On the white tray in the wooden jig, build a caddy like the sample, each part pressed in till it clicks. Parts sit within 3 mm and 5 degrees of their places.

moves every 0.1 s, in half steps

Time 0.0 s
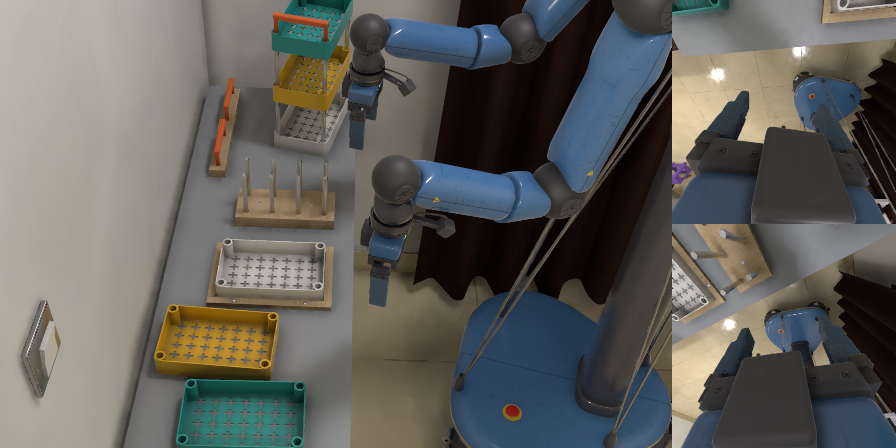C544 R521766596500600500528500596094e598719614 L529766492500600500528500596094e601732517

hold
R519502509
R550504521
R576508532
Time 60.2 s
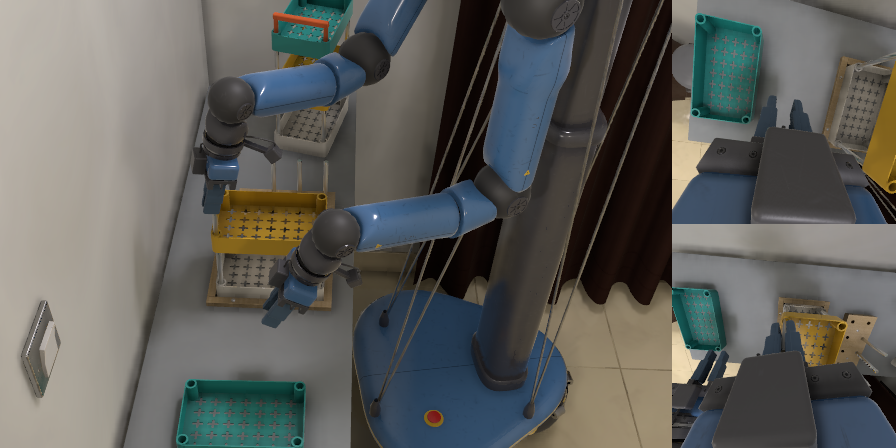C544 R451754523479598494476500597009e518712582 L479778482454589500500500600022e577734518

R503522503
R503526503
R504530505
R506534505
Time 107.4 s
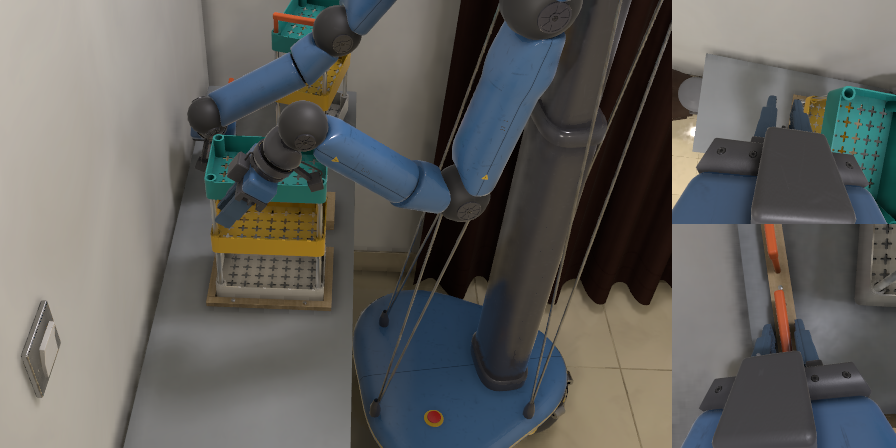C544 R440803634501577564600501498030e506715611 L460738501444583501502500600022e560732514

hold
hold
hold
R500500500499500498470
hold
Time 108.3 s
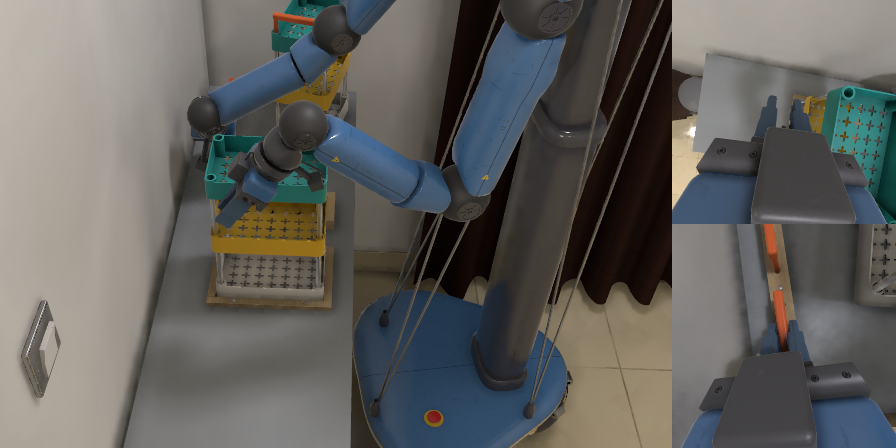C544 R441803634501577564600500498016e506715611 L460738501444583501502500600022e560732514

R500496500
R500476500
R500452500500498500500
R498438501501484502500
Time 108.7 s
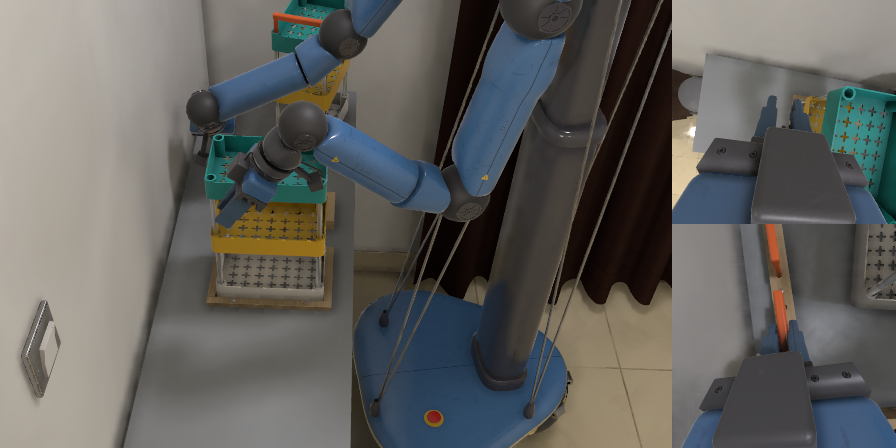C544 R440798634501577564600500499016e511719612 L460738501444583501502500600022e560732514

R496432501502470501500 L502498499
R498430501502464499500
R496430499502462499500
R494432500502462499500
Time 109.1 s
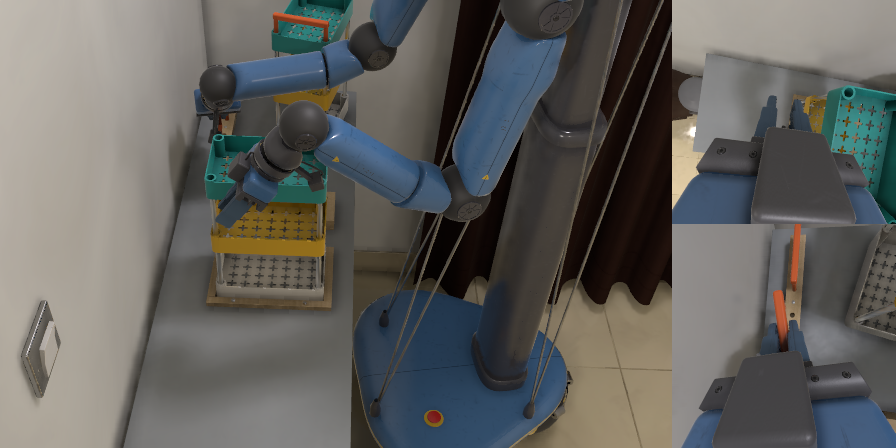C544 R440783633484577562597500524016e526727615 L460738501444583501502500600022e560732514

R494430500502462499500
R493430498500462500500
R494432495500462500500
R498432492502464499500
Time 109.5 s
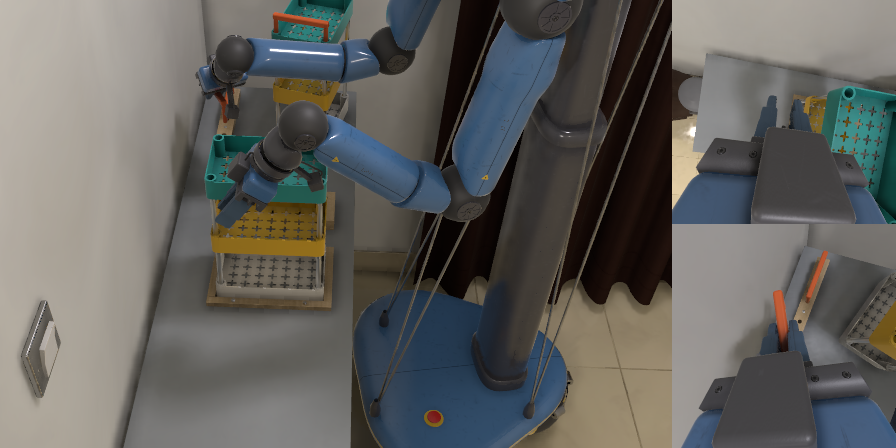C544 R438768633467577555586500551016e535730618 L460738501444583501502500600022e559732514

R502434487502464499500
R506438479500462500500
R512442471500462500500
R518448461500464500500
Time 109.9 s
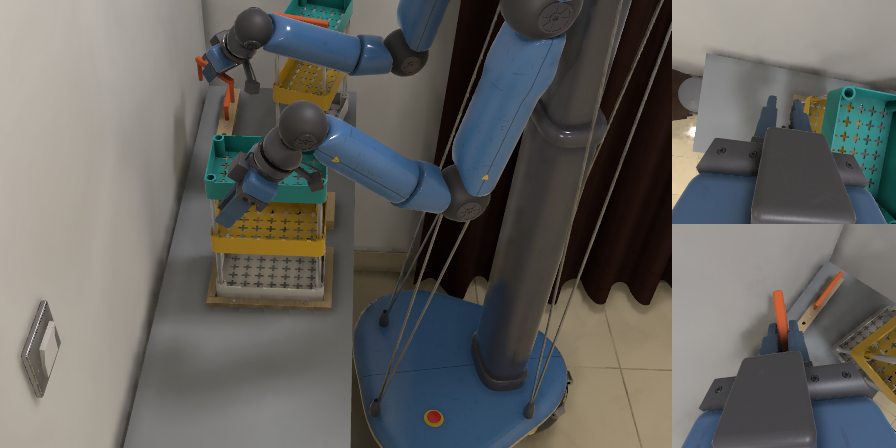C544 R440754628453577544568500573016e542732619 L460738501444583501502500600022e559732514

R522454454500464500500
R525462449500464500500
R528468446500464500500
R529472443500462500500
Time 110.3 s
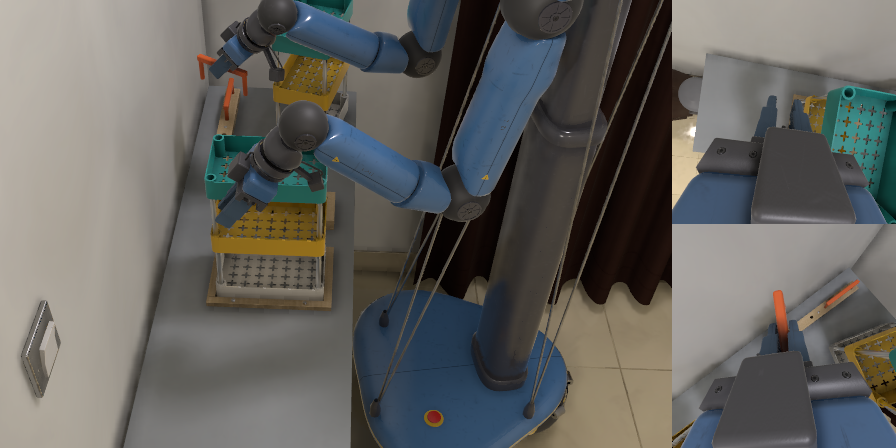C544 R445745617443577529546500589016e549733620 L460738501444583501502500600022e560732514

R531476441500462500500
R532476440500464500500
R533474442500464500500
R532474440498462501500
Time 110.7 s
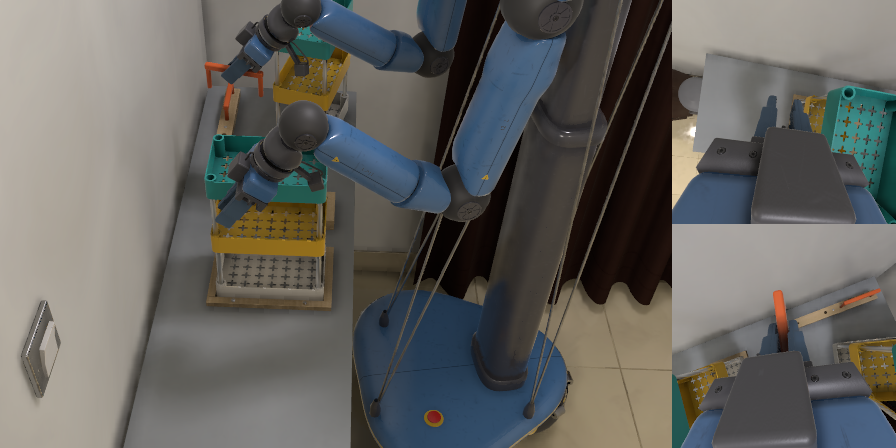C544 R453739604437576512519499598016e555734622 L460738501444583501502500600022e560732514

R532476440498462501500
R533476442499462498500
R533474442499464498500
R532474440500464500500
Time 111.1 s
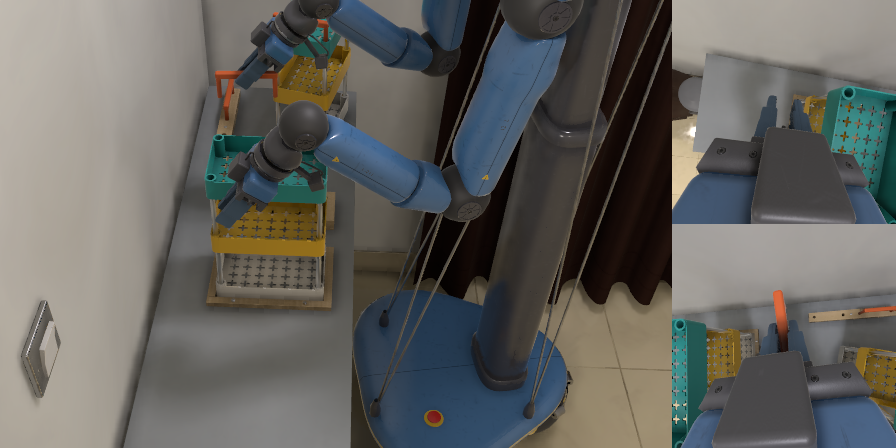C544 R460734592436577494490500600016e558734623 L460738501444583501502500600022e560732514

R534476440500462500500
R535476442500462500500
R535474442500462500500
R537474441500462500500
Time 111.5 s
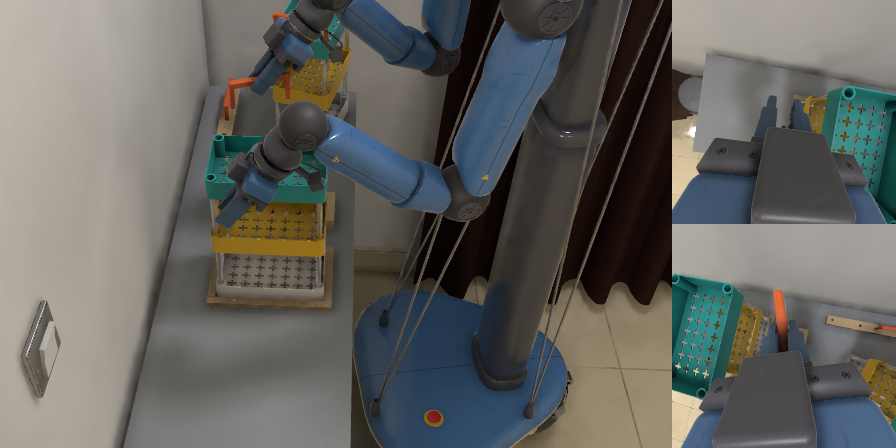C544 R468728579440577476462499593016e558734622 L460738501444583501502500600022e560732514

R537474441499462498500
R537474441499464498500
R537476441500464500500
R537476441498462501500
